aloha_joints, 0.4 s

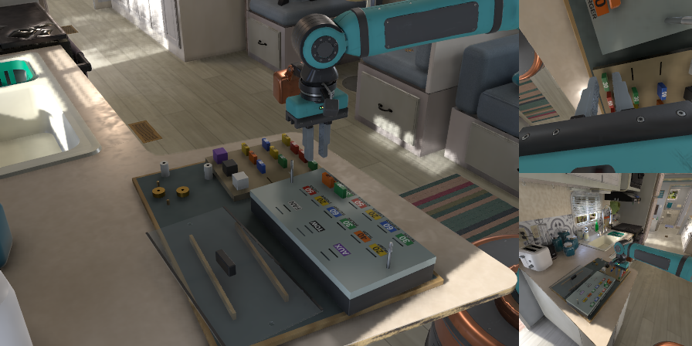R joints 37 4 93 0 83 75, 572 -385 74, 0 1 -100, 93 -38 0, 21. Camera 1342 208 608, -61 -60 -51, -69 73 -3
[0.648, 0.072, 1.616, 0.006, 1.455, 1.308, 0.19]

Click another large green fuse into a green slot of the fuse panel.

[0.675, 0.075, 1.629, -0.001, 1.439, 1.289, 0.19]
